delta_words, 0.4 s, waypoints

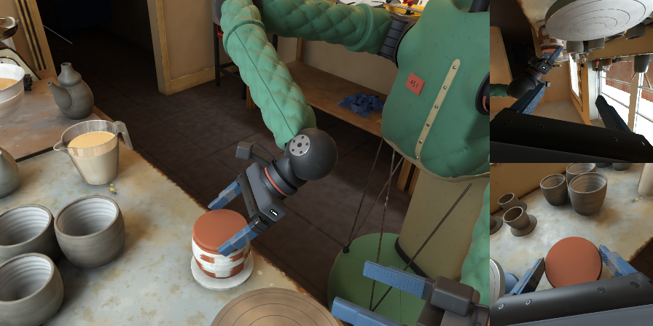R -40 522 529, -73 66 -14, -21 -2 98, 101. L 141 408 307, -82 13 56, -57 -31 -76, 96. Base. Camera 629, 0 58 81, 100 -1 0

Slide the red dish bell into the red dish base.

R down 3 tipaway 0 open 9 L away 1 tipaway 0 B500500500
